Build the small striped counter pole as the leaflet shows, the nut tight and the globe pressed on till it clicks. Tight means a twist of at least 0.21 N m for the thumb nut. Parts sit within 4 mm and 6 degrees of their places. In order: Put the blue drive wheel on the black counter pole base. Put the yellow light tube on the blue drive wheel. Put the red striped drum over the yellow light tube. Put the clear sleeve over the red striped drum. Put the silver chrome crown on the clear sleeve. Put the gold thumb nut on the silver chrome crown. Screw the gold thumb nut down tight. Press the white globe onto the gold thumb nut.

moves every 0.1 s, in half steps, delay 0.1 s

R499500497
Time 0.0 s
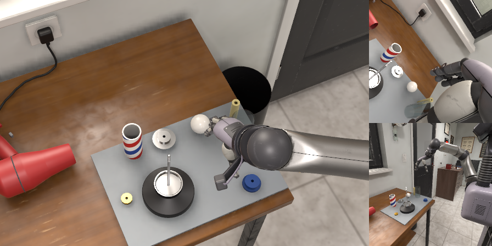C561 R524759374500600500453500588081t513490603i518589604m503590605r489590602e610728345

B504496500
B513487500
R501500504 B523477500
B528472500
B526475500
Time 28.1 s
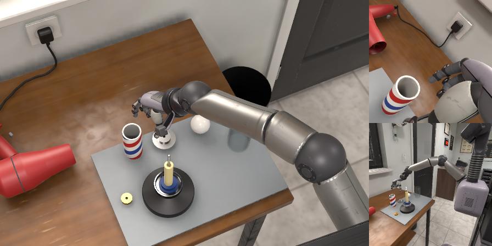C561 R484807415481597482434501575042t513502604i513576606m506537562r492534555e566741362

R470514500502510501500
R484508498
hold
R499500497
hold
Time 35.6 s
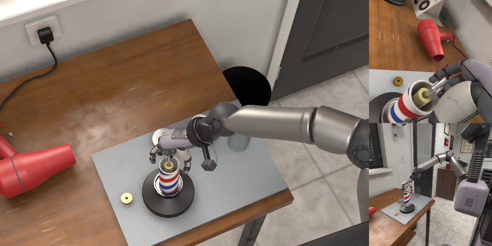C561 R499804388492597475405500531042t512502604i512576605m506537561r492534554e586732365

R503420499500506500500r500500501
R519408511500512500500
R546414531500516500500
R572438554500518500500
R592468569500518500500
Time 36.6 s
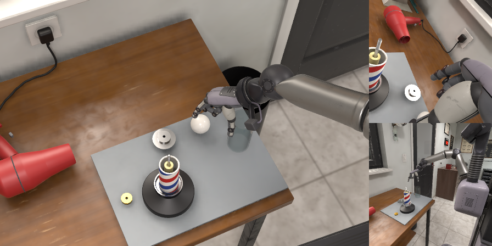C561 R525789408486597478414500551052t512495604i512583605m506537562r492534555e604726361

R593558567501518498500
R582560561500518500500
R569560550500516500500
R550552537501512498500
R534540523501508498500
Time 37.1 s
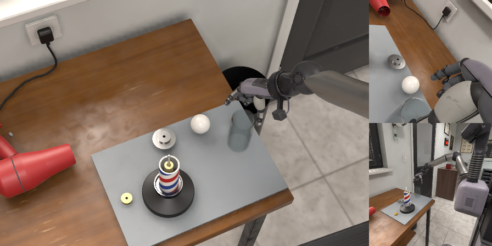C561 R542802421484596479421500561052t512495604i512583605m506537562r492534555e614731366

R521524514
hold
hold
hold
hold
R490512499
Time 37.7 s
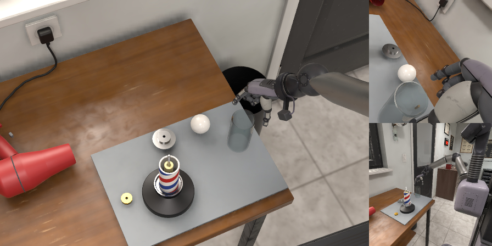C561 R546806424484597480423500563052t512495604i512583605m506537562r492534555e616734368

R484524498
R482538498
R486542497t500505500i500496500
R492540497t500506500i500495500
R498532499t500506500
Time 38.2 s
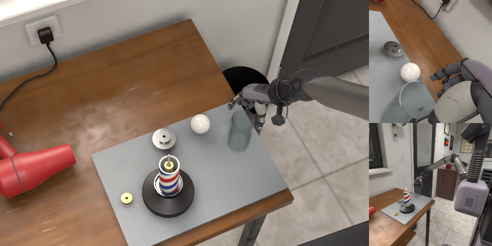C561 R544811424484597480423500563050t513496604i512582605m506537562r492534555e614736371

R498520499t500505500i500496500
Rt500506500i500496500
Rt500505500i500496500
R499498497t500504500i500496500
Rt500504500i500496500
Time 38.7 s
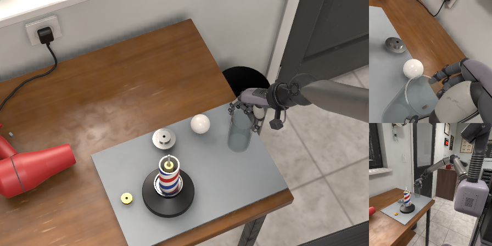C561 R543816424484597480423500563038t513505604i512575605m506537562r492534555e614738373

Rt500499500i500495500
Rt500503500i500497500
Rt501508500i501493500m500500498r500500498
R499488497t501513500i501490500m500500497
R497472497r500500497
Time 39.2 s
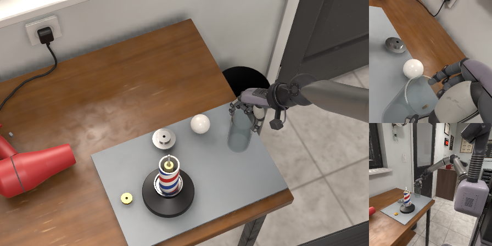C561 R543816424484597480423500563035t513507604i512572605m506537561r492534554e614738372

R489448490500496500500t500513499i501488499m500500497
R477422481500492500500t500512499r500500498
R464402470500488500500m500500497r500500498
R454392462500484500500t501512499r500500498
R448390456500484500500
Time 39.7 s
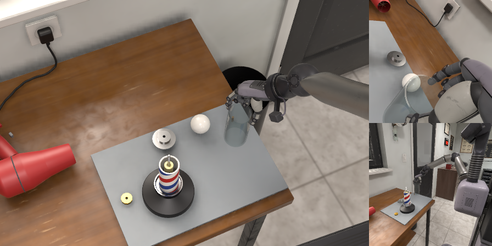C561 R540805422484597479420500560034t512508605i513572605m506537557r492534551e613733368

R444390454500484500500m500500498r500500498
R441392451500484500500
R439394451500482500500e463470466
R436396447500482500500m500501498r500501498e460474469
R434400447500484500500
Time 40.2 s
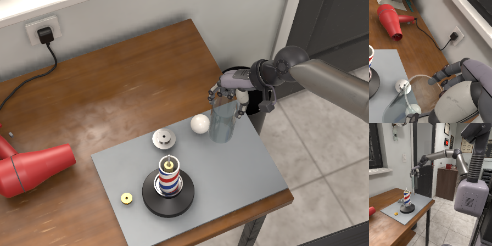C561 R528780412488597478413500549034t513508605i513572605m506537554r492534549e607726361

R429404443500484500500
R426410439500484500500
R421420436500484500500r500501500
R416436432500484500500
R418460432499486502500
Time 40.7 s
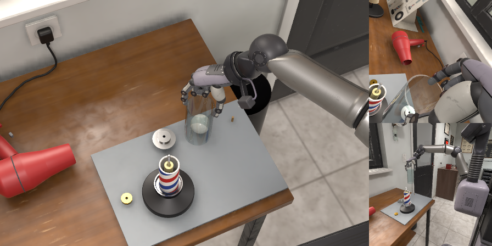C561 R513761399491597477408500539035t513508605i513572605m506538553r492535547e597723355

R426486439499486502500
R443506452
R461516467500494500500
R478514479
R489508490500498500500
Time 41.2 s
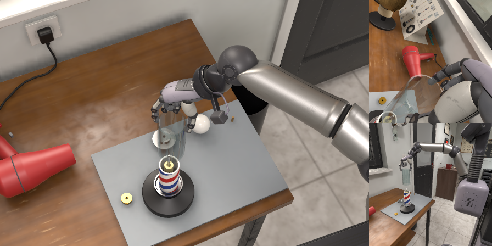C561 R500759389492597476405500532035t513508605i513572605m506538553r492536547e588723353

R496502494
hold
hold
R501504498
R501510498
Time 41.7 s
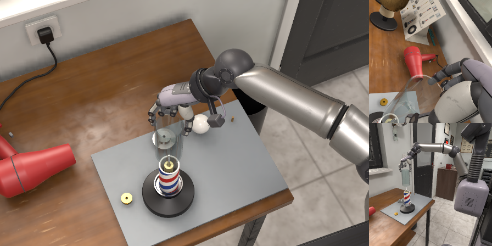C561 R499760388492597475405500531035t513508605i513572605m506538553r492536547e587723353

R501526498
R501542498
R501554498
R501556498
R501546498
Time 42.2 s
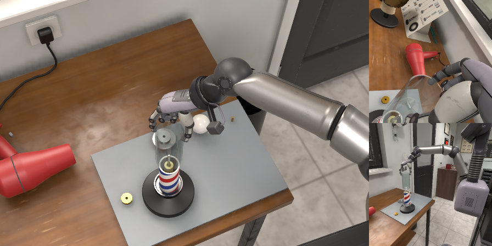C561 R499766388492597476405500531035t513508605i513572605m506538553r492536547e588723354

R501534498
R499524497
R499518497
R498514499
R500512500
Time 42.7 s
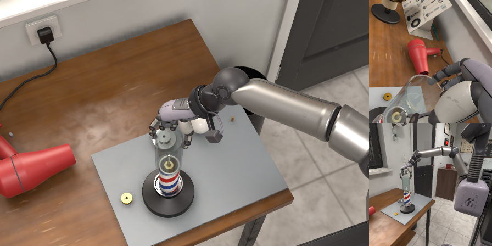C561 R499774388492597476405500531035t513508605i513572605m506538553r492536547e588724355

R501508498
hold
R499500497
hold
hold
R501504498499500497500
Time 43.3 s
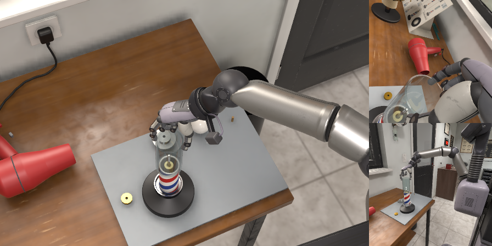C561 R499776388492597476405500531035t513508605i513572605m506538553r492536547e588724356

R501512498498500495500
R501530498
R501552498
R501574498
R500586500501500498500
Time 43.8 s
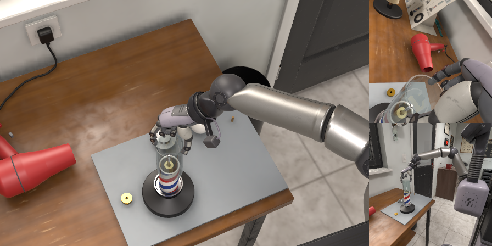C561 R499782388494596474405503531035t513508605i513572605m506538553r492536547e587725357

R500582500
R501570498
R501550498
R501532498
R499522497
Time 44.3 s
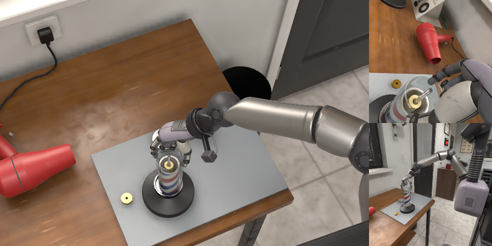C561 R499797388495597475405503531035t513508605i513572605m506538553r492536547e586729361

R499516497
R499514497
R499512497
R501508498
hold
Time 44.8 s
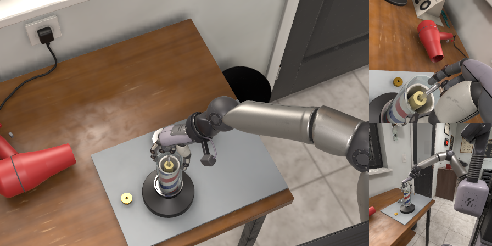C561 R499801388495597475405503531035t513508605i513572605m506538553r492536547e585730363

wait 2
R499490497
R499478497
R499464497
R499456497
R501452498
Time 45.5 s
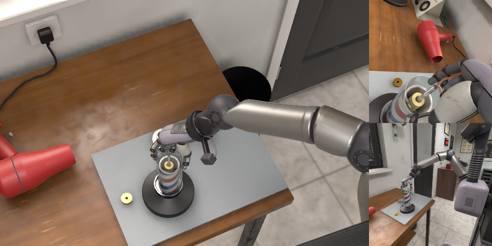C561 R499798388495597475405503531035t513508605i513572605m506538553r492536547e586729362

R501454498
R501460498
R498468499
R499480497
hold
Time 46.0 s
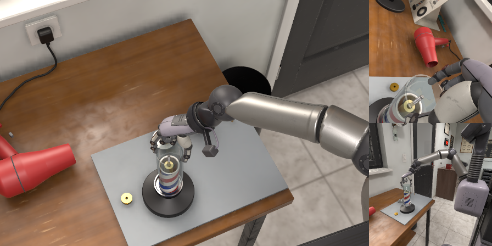C561 R500790388495597475405503531035t513508605i513572605m506538553r492536547e587727359

hold
hold
Rt502512499
hold
R500502500499500502500
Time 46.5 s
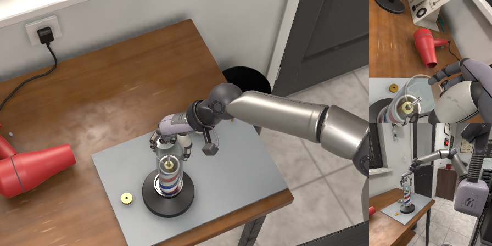C561 R499789388495597475405503531035t513508605i513572605m506538553r492536547e587727359

R500506500501500504500
R500516500501500504500
R498530499501500504500
R499542497
R498546499
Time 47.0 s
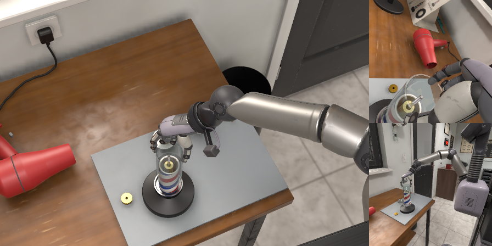C561 R499791388493596475405501531035t514508605i513572605m506538553r492536547e588727360

R499540497
R501530498
R501522498t500512499
R501516498
R499514497
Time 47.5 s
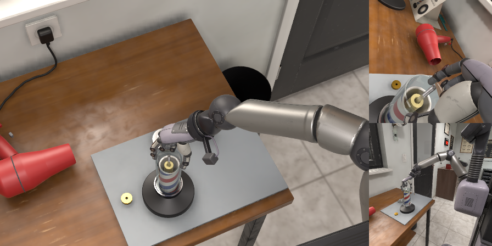C561 R499799388492596475405500531035t514508605i513572605m506538553r492536547e587730363

R499512497
R499510497
hold
hold
Rt499512499
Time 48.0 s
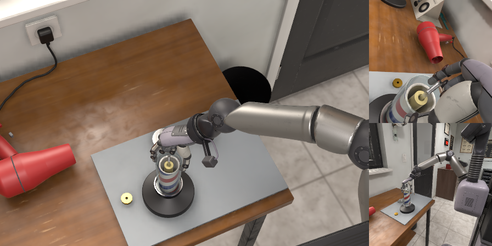C561 R499802388492596475405500531035t514508605i513572605m506538553r492536547e586731364

hold
hold
R500502500t500506500i500494500
R500506500t501500500i500499500
Rt501499500i500501500
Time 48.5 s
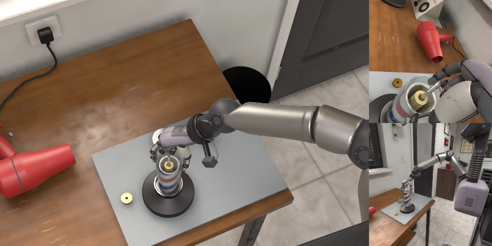C561 R499802388492596475405500531035t513508605i513572605m506538553r492536547e586731364

Rt501497500i500503500
Rt500497500i500504500
Rt500492500i500507500m500499502r500499502
Rt499491500i500508500m500499505r500499504
Rm500498506r500499505
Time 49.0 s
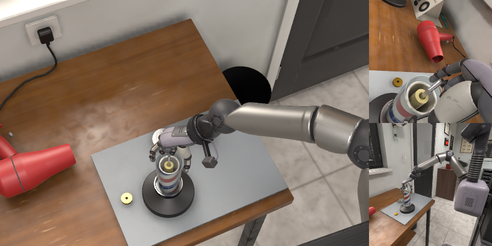C561 R499803388492596475405500531045t513501605i512580605m506537554r492535548e586731365

Rm500499506r500499505
R499490497t500499500m500500504r500499504
R499476497m500501503
R499456508500502500500t500508500i500490500r500500502
R499440525500504500500t500512500i500487500
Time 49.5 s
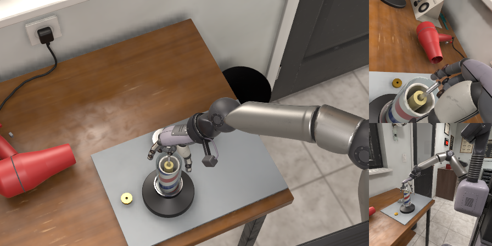C561 R499801389492596475405500531051t513496605i512583605m506536562r492534555e587731364

R500454553500508500500t500511500
R498488582502510501500t500504500i500497500r500500499
R497530597502512501500t500501500i500499500r500500499
R496562600500512500500t500501500i500496500
R497580592501512498500t500506500i501491500m500500499r500500499
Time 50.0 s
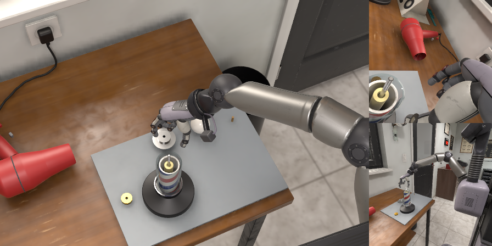C561 R499797403490596476407500537034t513507605i512571605m506537562r492534555e585733366

R498594582503512499500t500499500i500499500m499500500r500500501
R498600570502512501500t500499500i500503500
R499604561502512501500t500498500m500500501
R501598551502512501500
R498588540502510501500
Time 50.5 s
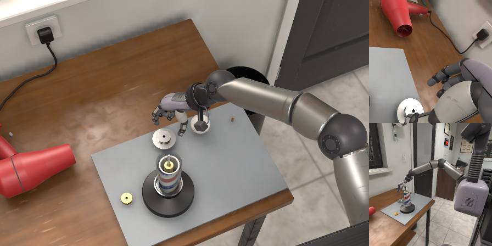C561 R498815418489596476410500544033t513508605i513570605m505537562r492534556e579748377

R499570527502508501500
R498550516
R499530508
hold
hold
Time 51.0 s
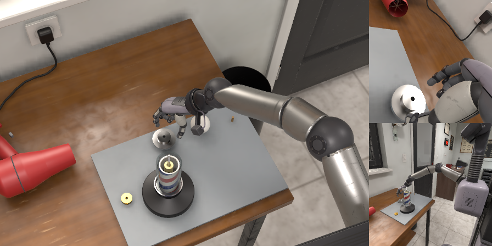C561 R498830425487597477412500548033t513508605i513570605m505537563r492534556e577758381

R501500498
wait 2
R492508497500502500500
R487520495
R485532495
R489536496t500503500i500495500
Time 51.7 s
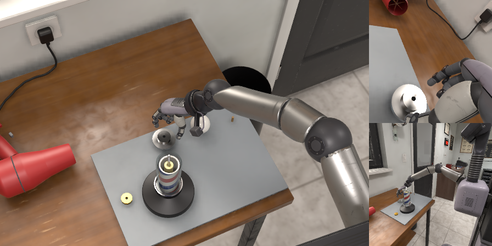C561 R497832425487597478413500549033t513508605i513570605m505537563r492534556e576760381

R492532497t500504500
R497526497t500504500i500495500
R499516497t500504500i500495500
Rt500504500i500495500
Rt500504500i500495500
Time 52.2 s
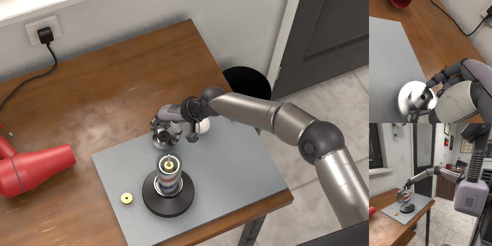C561 R496839425487597478413500549026t513512605i513564605m505537563r492534556e574764382

Rt500504500i500495500
Rt500505500i500500501
Rt500505500i500501500
Rt500503499i501496499
Rt500507498i501491498m500500498r500500498
R499488497t500510497i501487497m500500497
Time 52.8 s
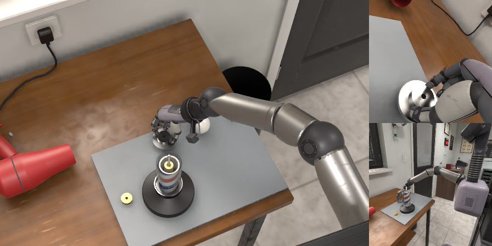C561 R496839425487597478413500549019t513518605i513561606m505537563r492534556e574765382

R499472497t501512497r500500497
R499444497500498500500t501512498m500500497
R499414496r500500498
R501392492500496500500m500500497r500500498
R501378485r500500498
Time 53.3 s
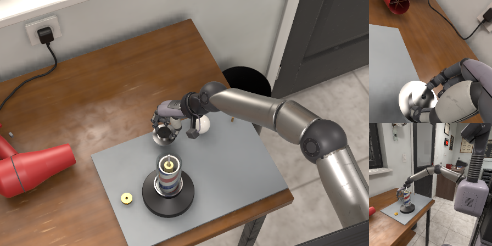C561 R496832425487597478413500549017t513518604i512559605m505537558r492534552e574760381

R502372477500496500500
R503370469500494500500m500500498r500500498
R504374459
R503378450500494500500
R505384438m500500498r500501498
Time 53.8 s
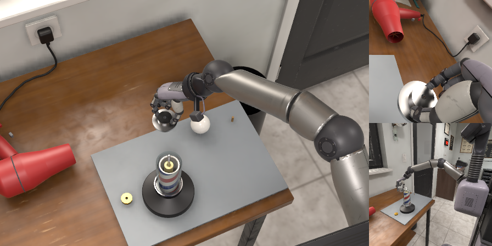C561 R496806420488597477411499546017t513518604i512559605m506537555r492534549e578746374

R506392425500496500500
R508406412500496500500
R509426399498494499500e527432431
R509452397m500501499r500501499e526442435
R508478405501496498500e524454445
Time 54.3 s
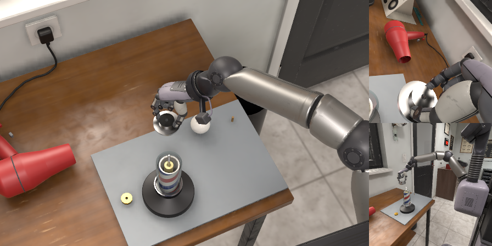C561 R497784404488597477410499543017t513518604i512559605m506537553r492535548e583730363

R507496422e521468459
R505506444500498500500e514480473
R502508465
R500504481
hold
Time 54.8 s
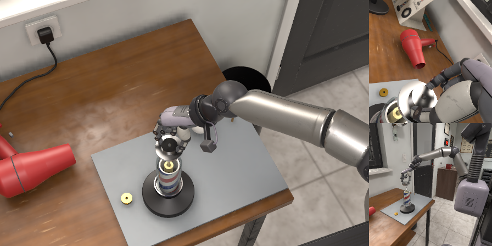C561 R499783389489597477409500541018t513518604i512559605m506538552r492536547e587723354

hold
hold
R498502499
R498508499
R498512499
R499512497
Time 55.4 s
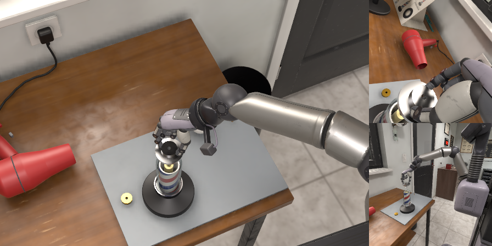C561 R499783388489597477409500541018t513518604i512559605m506538552r492536547e587723354

R499512497
R499512497
R499512497
R501510498
R501506498
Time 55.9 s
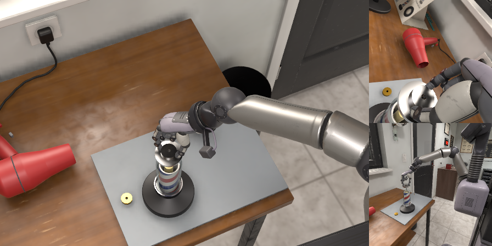C561 R499786388489597477409500541018t513518604i512559605m506538552r492536547e587724355

hold
hold
hold
R499516497
R499534497
R498544499
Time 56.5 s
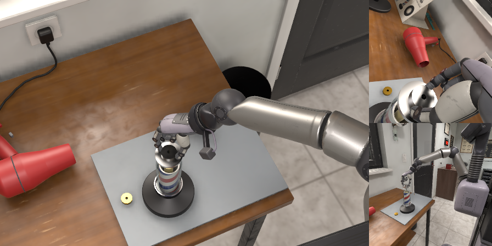C561 R499788388489597477409500541018t513518604i512559605m506538552r492536547e587724355

R500542500t501509498i501491498
R500534500t500503500i500497500
R501524498t500499500i500501500
R499514497t500498500i500502500
Rt500497500i500503500
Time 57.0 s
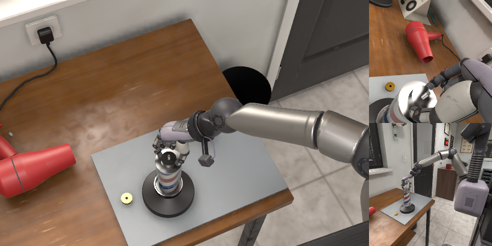C561 R499796388489597477409500541020t512517605i512560605m506538552r492536547e586726358

Rt500496500i500504500
Rt500492500i500509500m500499504r500499504
Rt500492500m500498506r500498505
Rt501493500i501505500m500499507r500498506
Rt501497500m500500505r500499505
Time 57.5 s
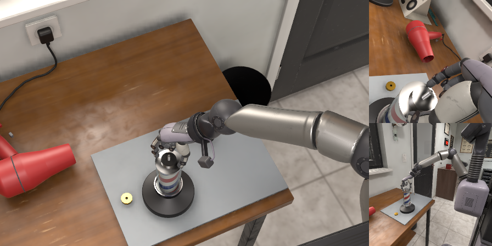C561 R499797388489597477409500541031t512509605i512569605m506537556r492535550e586727358

R501490498t500501500m500500504
R501470498501502498500
R499464497r500500501e509492493
R499474497e519502511
Re528516534
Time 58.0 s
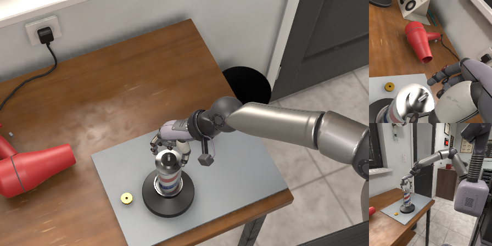C561 R499794388490597477409500542033t513508605i513570605m506536562r492533555e586726357

R500496500e531524543
Re532528548
Re532532548
Re529536549
Re529542549
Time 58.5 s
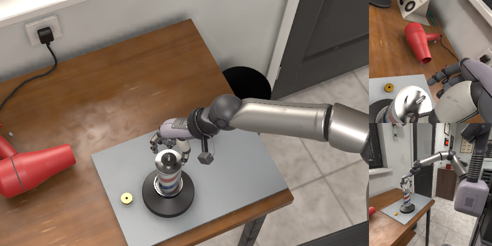C561 R499792388490597477409500542032t513508605i513570605m506536562r492533555e592730365

Re527548550
Re524554551
Re522560550
Re518564551
Re515570548
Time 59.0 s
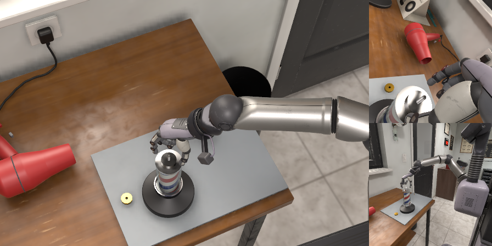C561 R499792388490597477409500542032t513508605i513570605m506536562r492533555e597740376

Re511576546
R499494496500502500500t500503500i500497500e505570538
R502466482503510499500t500504500i500496500
R502442458508518496500t500502500i500497500
R496456422511524493500t500503500i500497500
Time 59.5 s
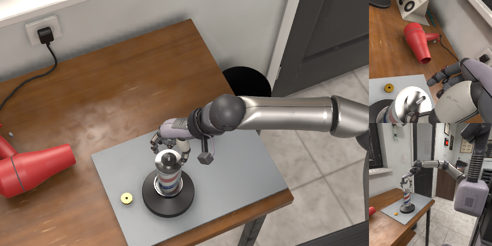C561 R499791388489597477410500543029t513510605i513568605m506536562r492533555e599753384

R485494395512528491500t500501500i499500500
R468546395512530491500i500501500e443446456
R455582414511532493500t500499500i500501500e421464459
R447608441511530493500e403484463
R443618465511530493500e391502465
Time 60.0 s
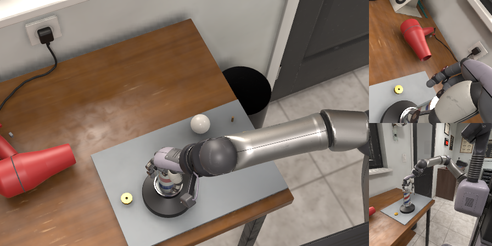C561 R495792370491599487420501561027t513512605i513567605m506536562r492533555e592741376

R442624490511530493500e388520468
R442624513511530493500e391538473
R447620536511530493500e399552479
R451612555511530493500e412566485
R460594564510526495500e432570495
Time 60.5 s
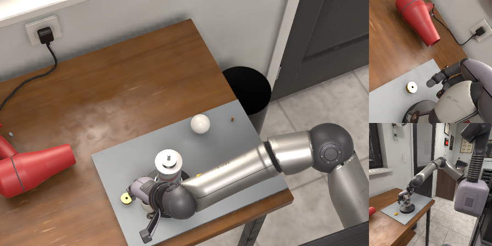C561 R483818369495600496436500576028t513511605i513567605m506536562r492533555e569746369

R468574565510522495500e449568499
R479550554508516496500
R488532540505510498500
R494516521
hold
